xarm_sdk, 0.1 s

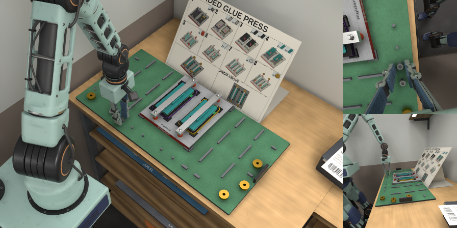R 385 97 36, 0 0 -100, -100 1 0, 24. Base. Camera -250 -516 1137, 52 34 -78, 56 -83 1
arm.set_servo_cartesian([385.1, 96.7, 35.5, 180.0, -0.2, -90.3])
arm.set_gripper_position(150)
base.move(0.0, 0.0, 0.0)

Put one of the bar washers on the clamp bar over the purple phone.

arm.set_servo_cartesian([385.1, 96.8, 35.6, 180.0, -0.2, -90.3])
arm.set_gripper_position(64)
base.move(0.0, 0.2, 0.0)
